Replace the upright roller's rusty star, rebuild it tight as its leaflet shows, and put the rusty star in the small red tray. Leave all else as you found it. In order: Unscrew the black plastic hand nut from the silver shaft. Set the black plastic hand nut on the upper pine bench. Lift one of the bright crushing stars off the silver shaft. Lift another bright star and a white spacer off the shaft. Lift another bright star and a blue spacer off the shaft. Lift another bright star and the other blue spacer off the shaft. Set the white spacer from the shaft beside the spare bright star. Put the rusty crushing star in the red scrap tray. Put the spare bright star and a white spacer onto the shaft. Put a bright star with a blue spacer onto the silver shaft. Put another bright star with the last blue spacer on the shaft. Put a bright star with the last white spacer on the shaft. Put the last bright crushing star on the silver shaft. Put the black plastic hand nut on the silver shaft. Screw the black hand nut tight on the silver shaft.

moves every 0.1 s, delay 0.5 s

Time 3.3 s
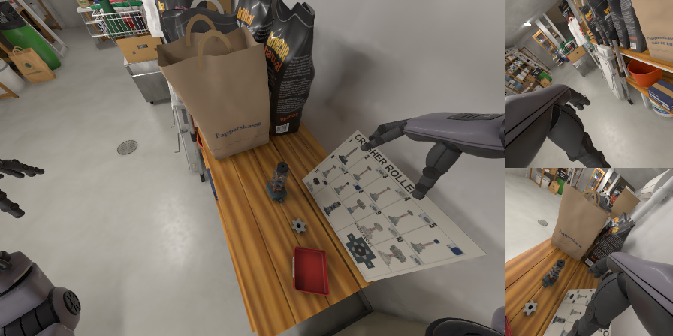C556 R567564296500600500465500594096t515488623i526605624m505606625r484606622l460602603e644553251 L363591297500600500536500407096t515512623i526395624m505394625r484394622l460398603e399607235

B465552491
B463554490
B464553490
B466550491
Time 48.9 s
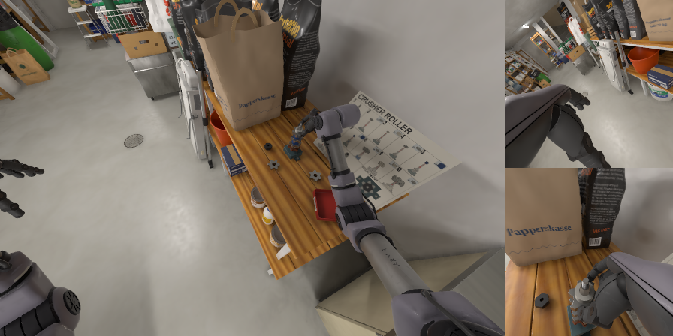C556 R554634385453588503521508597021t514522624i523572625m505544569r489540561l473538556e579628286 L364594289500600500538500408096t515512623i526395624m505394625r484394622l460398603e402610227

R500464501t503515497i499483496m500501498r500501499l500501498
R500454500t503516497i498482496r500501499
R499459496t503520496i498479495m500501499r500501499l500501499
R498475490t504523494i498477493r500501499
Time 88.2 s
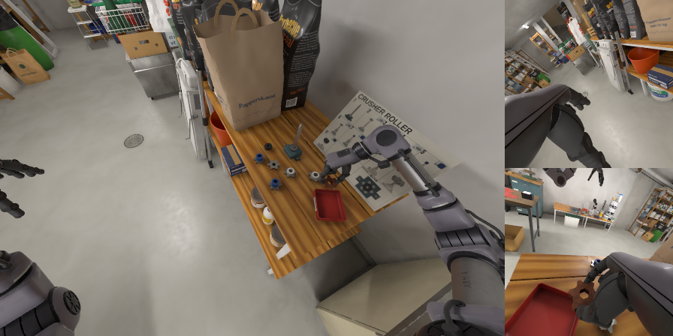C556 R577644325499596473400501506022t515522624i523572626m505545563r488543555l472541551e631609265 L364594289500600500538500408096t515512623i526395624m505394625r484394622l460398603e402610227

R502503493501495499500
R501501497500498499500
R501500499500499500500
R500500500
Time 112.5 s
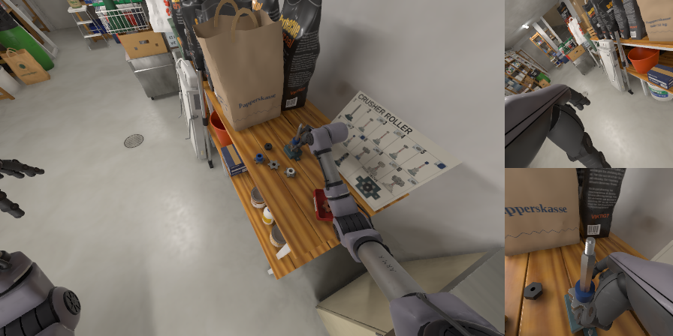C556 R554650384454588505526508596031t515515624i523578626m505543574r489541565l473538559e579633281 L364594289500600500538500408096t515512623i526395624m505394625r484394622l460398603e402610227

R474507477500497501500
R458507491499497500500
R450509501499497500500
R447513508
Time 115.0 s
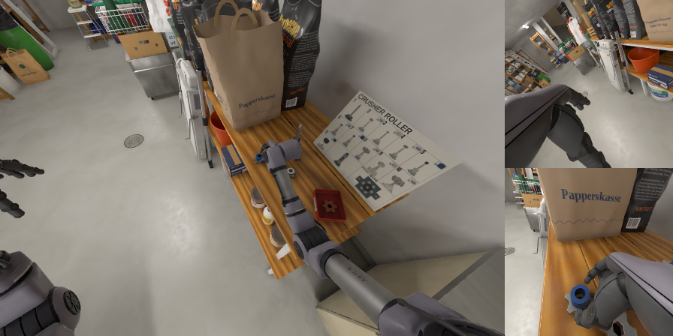C556 R511666372453588500516508598023t515520624i523572625m505543573r489540565l473538559e547641270 L364594289500600500538500408096t515512623i526395624m505394625r484394622l460398603e402610227

Rt500505500i500496500
Rt500505500
Rt500499500i500496500
Rt500498500i500496500
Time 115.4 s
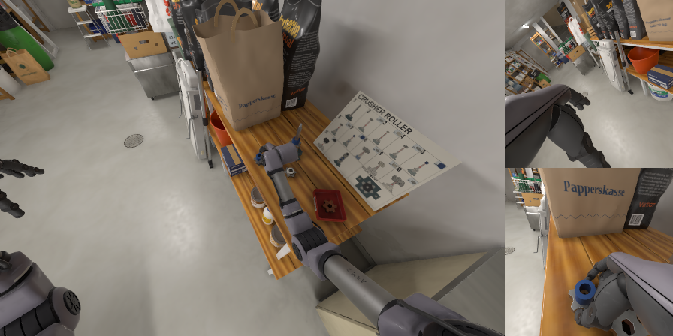C556 R511669373453588501516508598028t515516624i523576625m505543574r489540566l473538560e547641269 L364595289500600500538500408096t515512623i526395624m505394625r484394622l460398603e402610227

Rt500506499i499495499m500500499
Rt501518497i499485496m500500497r500500497l500500498
Rt502527493i498476492
Rt503528492i498474491m500500497r500500497l500500497
Rt504528492i498473491m500500497r500500497
Rm500500497l500500498
R500500500500499500500m500500497r500500497l500500498
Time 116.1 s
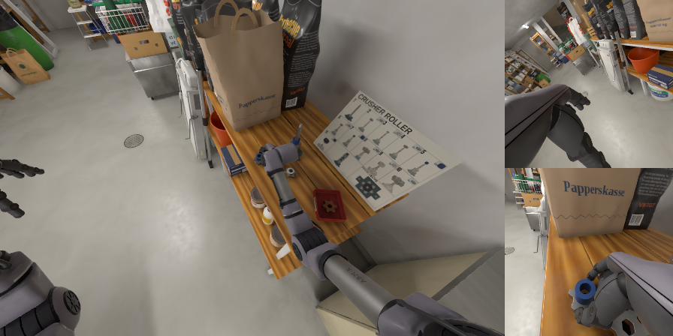C556 R511669372453588501516508598024t515518624i523572625m505543574r489540566l473538560e547641269 L364594289500600500538500408096t515512623i526395624m505394625r484394622l460398603e402610227

Rm500500497r500500497l500500498
hold
R500499500m500500497r500501497l500501498
R501492500
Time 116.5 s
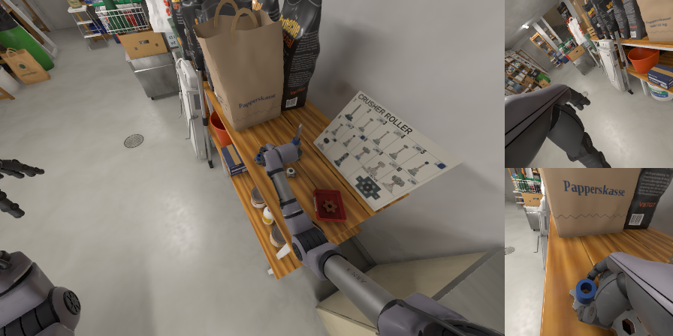C556 R511669372453588501516508598021t514521624i523571625m505543570r489541562l473538557e547641269 L364594289500600500538500408096t515512623i526395624m505394625r484394622l460398603e402610227

R502482500
R509467501500501500500m500501498r500501499l500501498
R517456501500502500500
R524453501500502500500
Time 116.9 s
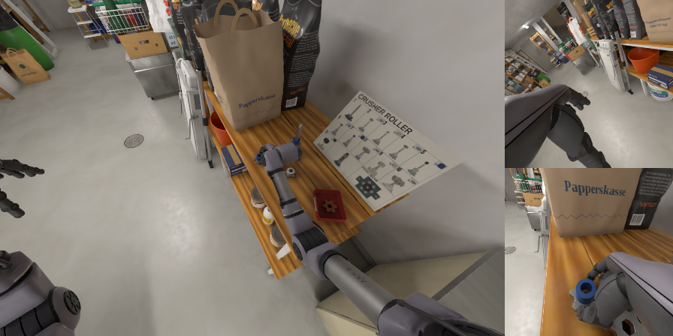C556 R511669372453588500515508598021t514521624i523571625m505543566r488541558l473538554e547641270 L364594289500600500538500408096t515512623i526395624m505394625r484394622l460398603e402610227

R529452500500502500500
R531452502500502500500
R530453504500502500500t507527493r500501500l500501499
R530452508500502500500
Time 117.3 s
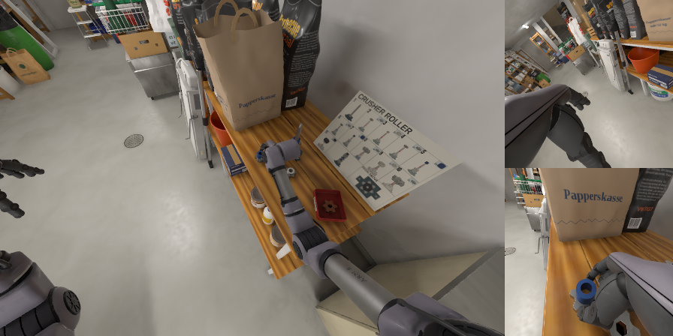C556 R513659372453588501516508598021t513521624i523571625m505544564r488542556l472539552e549640272 L364594289500600500538500408096t515512623i526395624m505394625r484394622l460398603e402610227

R529454511499502500500
R530456515499502500500
R531461517500502500500
R535475516
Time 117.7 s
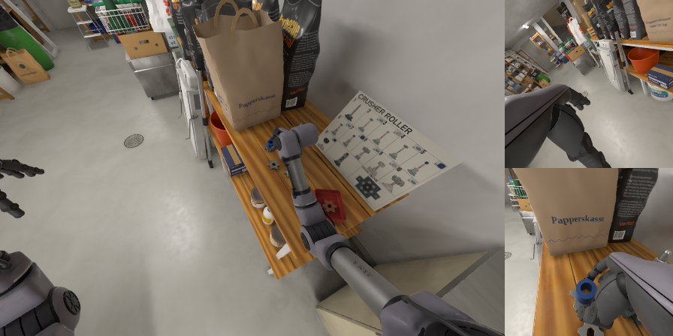C556 R525639373453588503520507598022t513521624i523571625m505545563r488542556l472540551e557636279 L364594289500600500538500408096t515512623i526395624m505394625r484394622l460398603e402610227

R537492514500501500500
R531503510
R521506507
R511505503
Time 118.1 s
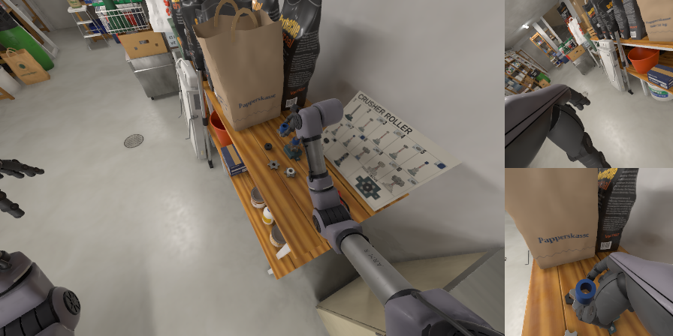C556 R538620378453588504523508597022t515521624i523571625m505545563r488543556l472540550e566625290 L364594289500600500538500408096t515512623i526395624m505394625r484394622l460398603e402610227

hold
hold
hold
hold
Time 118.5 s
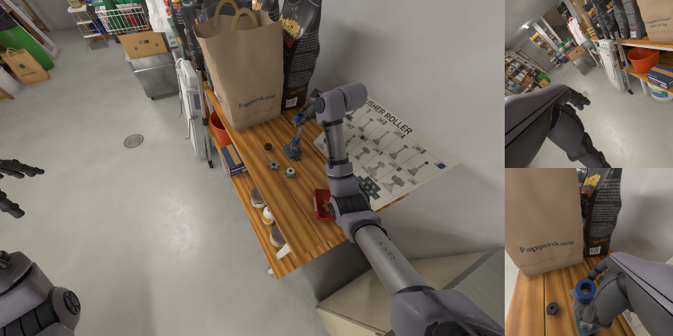C556 R551617384453588504524508597022t515521624i523571625m505545563r488543556l472540550e576621292 L364594289500600500538500408096t515512623i526395624m505394625r484394622l460398603e402610227

R500506501500499500500
R501513501500498500500
R501517501
R501516500
R500513500
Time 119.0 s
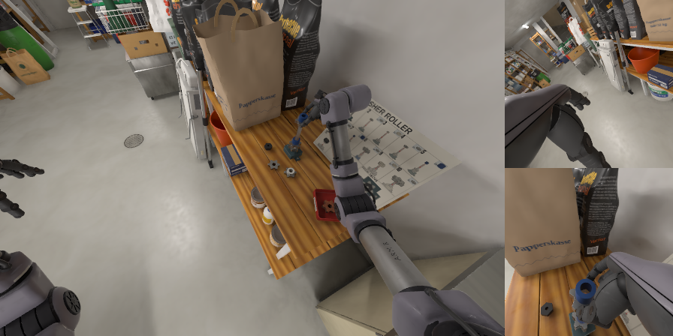C556 R553618385453588504524508597022t515521624i523571625m505545563r488543556l472540550e577621292 L364594289500600500538500408096t515512623i526395624m505394625r484394622l460398603e402610227

R500509500
hold
hold
hold
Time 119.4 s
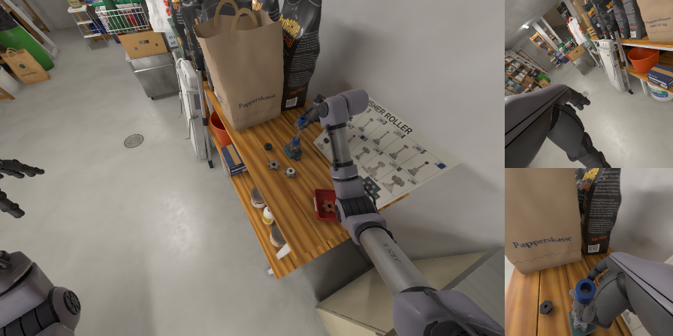C556 R553624385453588503522508597022t515521624i523571625m505545563r488543556l472540550e578624290 L364594289500600500538500408096t515512623i526395624m505394625r484394622l460398603e402610227

R500507500
R500517500
R500528499
R500534500
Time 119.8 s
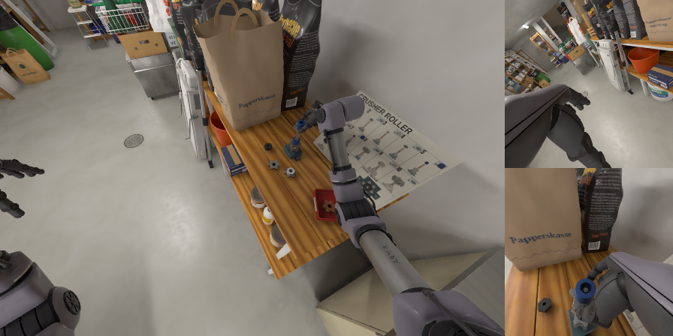C556 R553627385453588503522508597022t515521624i523571625m505545563r488543556l472540550e578625289 L364594289500600500538500408096t515512623i526395624m505394625r484394622l460398603e402610227

R500530500
R500519500t504521495i498479494
R500509500t501507499i499493499
Rt500499500i500501500
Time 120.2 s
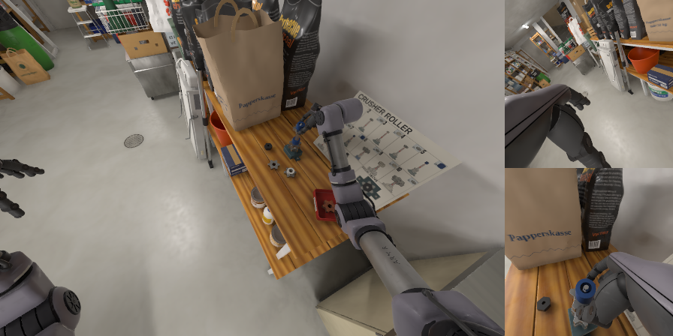C556 R553632385453588503522508597022t515521624i523571625m505545563r488543556l472540550e579628286 L364594289500600500538500408096t515512623i526395624m505394625r484394622l460398603e402610227

hold
hold
Rt501500500i500501500
Rt500497500i500502500
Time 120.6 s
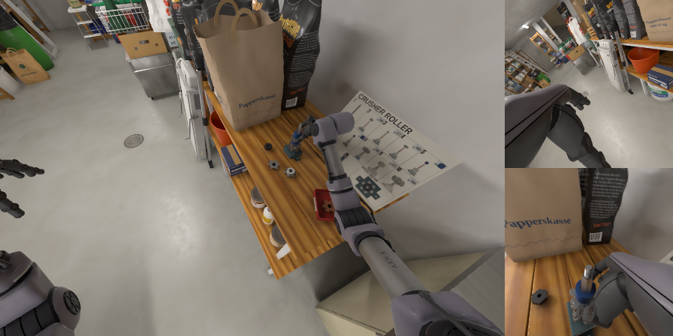C556 R553643385453588503522508597022t515521624i523572625m505545563r488543556l472540550e579631284 L364594289500600500538500408096t515512623i526395624m505394625r484394622l460398603e402610227

Rt500496500i500504500
Ri500503500
Ri500501500m500499504r500498504l500499503
Rt501500500i500499500m500500506r500497506l501497505
Rm500500506r500497507l501498506
Rm500500506r500499505l500499505
Rt500501500m500499505r500500504l500500504
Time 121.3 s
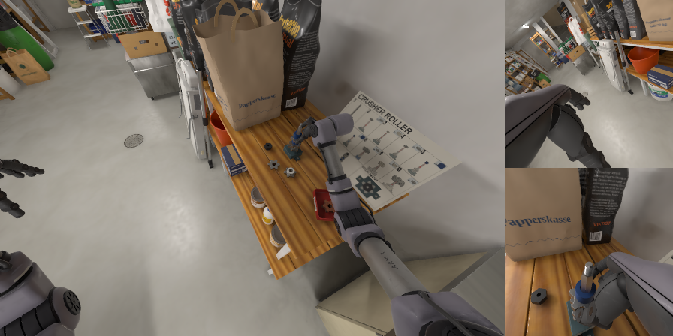C556 R553643385453588503522508597029t514516624i523577626m505545563r488543556l472540550e579631284 L364595289500600500538500408096t515512623i526395624m505394625r484394622l460398603e402610227

hold
R501498500t500499500i500502500m500500502
R502491499
R505482499
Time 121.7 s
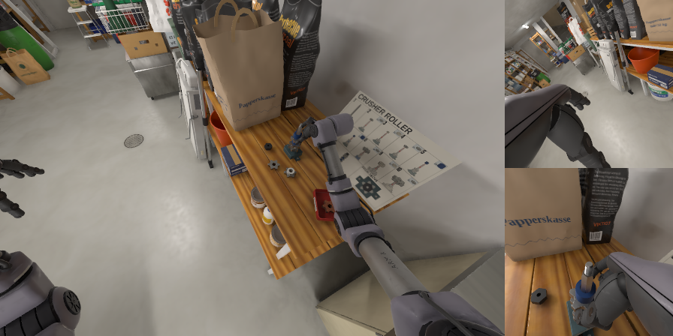C556 R553643385453588503522508597030t515515624i523576626m505544569r489540563l473538556e579631284 L364594289500600500538500408096t515512623i526395624m505394625r484394622l460398603e402610227

R512481496t500497500i500503500
R518487490500499500500
R518506479500498500500
R514523469500497500500
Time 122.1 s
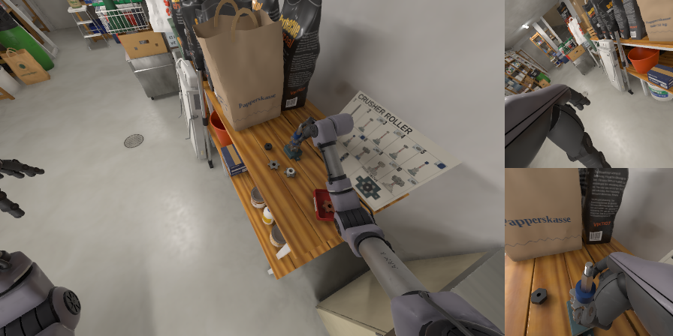C556 R553643385453588503522508597030t515516624i523577626m505543574r489540566l473538559e579630284 L364594289500600500538500408096t515512623i526395624m505394625r484394622l460398603e402610227

R502533461
R490533459500497500500
R482533458499497500500
R481529462499497501500
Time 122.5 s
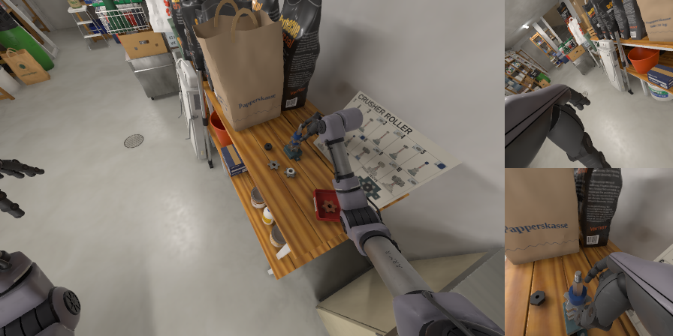C556 R559636382453588504522508597034t515513624i523580626m505544574r489540566l473538559e588630281 L364594289500600500538500408096t515512623i526395624m505394625r484394622l460398603e402610227

R484523470
R490515481
R495506492500499500500
R497503496
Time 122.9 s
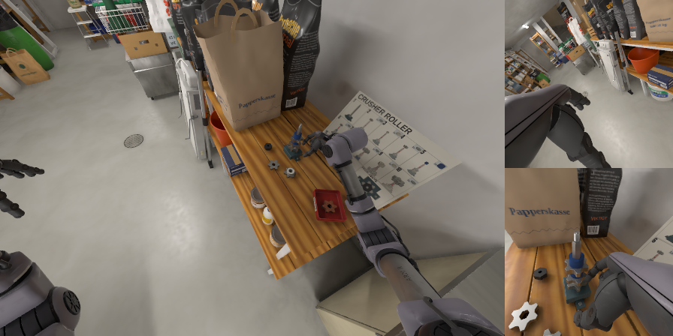C556 R559650365454589502518507598035t515513624i524581626m505544574r489540566l473538559e597640265 L364595289500600500538500408096t515512623i526395624m505394625r484394622l460398603e402610227

hold
R500501499
hold
hold
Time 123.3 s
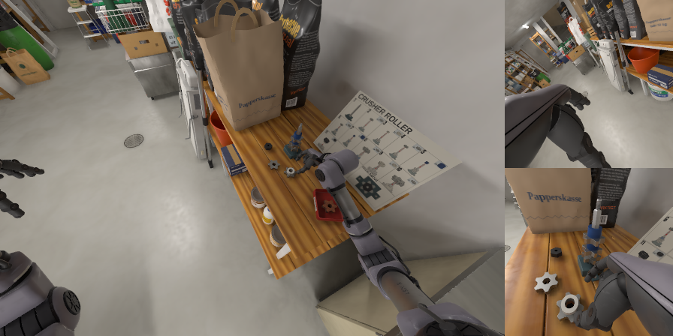C556 R553658354453588501516508598034t515513624i524581626m505544574r489540566l473538559e596645256 L364594289500600500538500408096t515512623i526395624m505394625r484394622l460398603e402610228

hold
R497504500
R494510500t500502500i500498500
R489517500i500499500
R486521500t500509499i499492499m500500499r500500499l500500499
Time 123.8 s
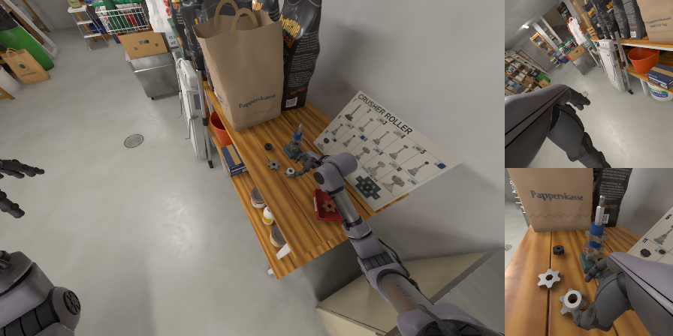C556 R553659353453588500515508598034t515513624i524581626m505544574r489540566l473538559e596645256 L364595289500600500538500408096t515512623i526395624m505394625r484394622l460398603e402610227

R489519500t500501500i500499500m500500501r500500501l500500501
R495514500t500504500i500495500m500500501r500500501l500500501
R500507500t500498501i500501501
R500502500
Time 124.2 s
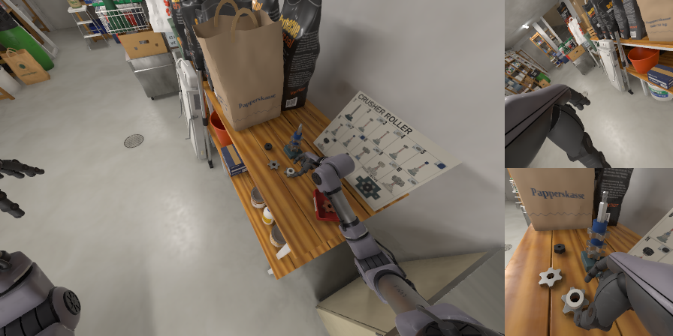C556 R550663353453588500515508598033t515514624i523580626m505544574r489540566l473538559e592647255 L364595289500600500538500408096t515512623i526395624m505394625r484394622l460398603e402610227

Rt500498500i500502500
Rt500502500i500498500
Rt500506500i500495500
hold
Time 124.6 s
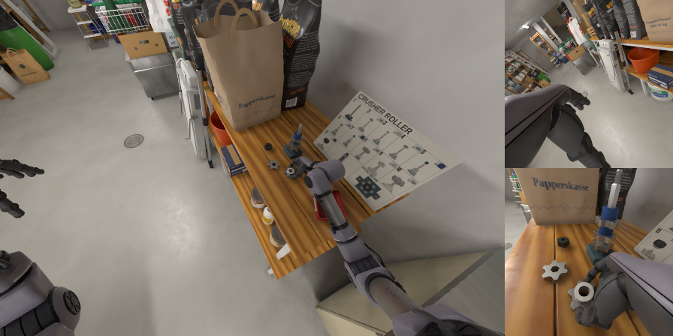C556 R547669353453588500515508598026t515518624i523575626m505543575r489540566l473538560e587649253 L364594289500600500538500408096t515512623i526395624m505394625r484394622l460398603e402610227

Rt500501500i499494500
Rt501506499i500493499m500500499r500500499l500500499
Rt502518496i499483495m500500497r500500497l500500497
Rt503528492i498474491
Rt502526493i498476492m500500497r500500497l500500497
Rt502516496i499484496m500500497r500500497l500500498
Rt503513497i499486496m500500497r500500497l500500498
Rt503512498i499488497m500500497r500500497l500500498
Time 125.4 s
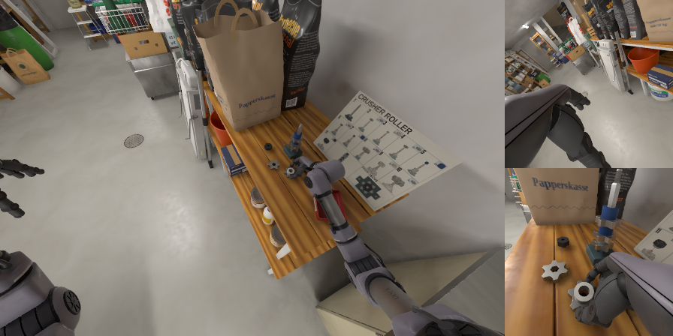C556 R547669353453588500515508598024t515519625i523572626m505544574r489540566l473538559e587649253 L364595289500600500538500408096t515512623i526395624m505394625r484394622l460398603e402610227

Rm500500497r500500497l500500498
Rm500500497l500501498
R500499500m500500497r500501497l500501498
R500493500
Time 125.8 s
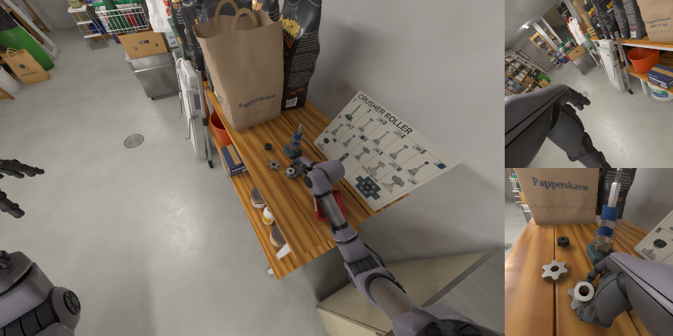C556 R547669353453588500515508598022t514521624i523572626m505544570r489540562l473538556e587649253 L364594289500600500538500408096t515512623i526395624m505394625r484394622l460398603e402610227

R500484501m500501497l500501498
R501470506500501500500t503515497i499486497r500501499
R502459510500502500500t503518496i499484496r500502499l500501499
R503452515500502500500t503521495i498481494
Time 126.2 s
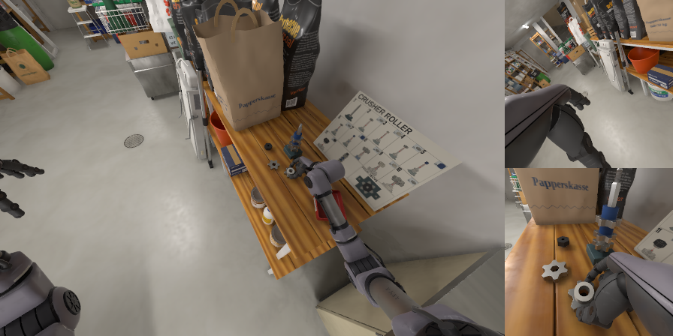C556 R547669353453588500515508598023t514520624i523572625m505544566r489540558l473538553e587649253 L364594289500600500538500408096t515512623i526395624m505394625r484394622l460398603e402610227

R504451518500502500500t504523494i498478493
R505452519500503500500t504526493i498475492
R505452520500503500500t505528492i498473491
R504452520500503500500
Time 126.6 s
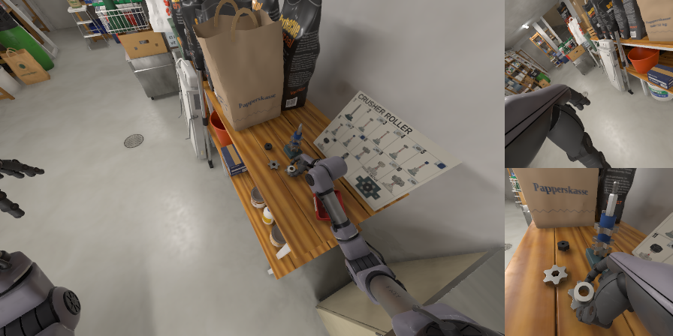C556 R547660354453588501516508598023t514520624i523572626m505545563r488542556l472540551e588647258 L364594289500600500538500408096t515512623i526395624m505394625r484394622l460398603e402610227

R504452520500502500500t506528492
R505455521500502500500
R506462524500503500500
R506478529
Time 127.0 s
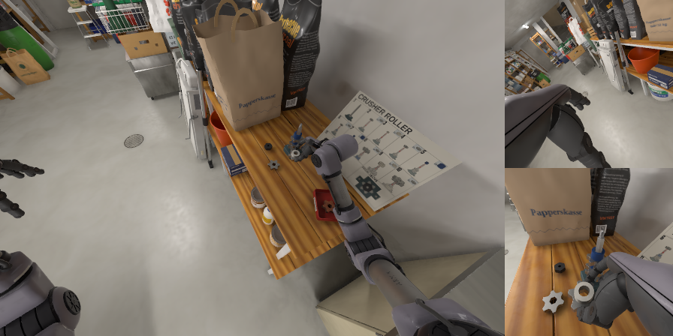C556 R549640362453588502520508598022t513521624i523571625m505545563r488543556l472540551e587639272 L364595289500600500538500408096t515512623i526395624m505394625r484394622l460398603e402610227

R506494532
R506504528
R504506519
R502505509
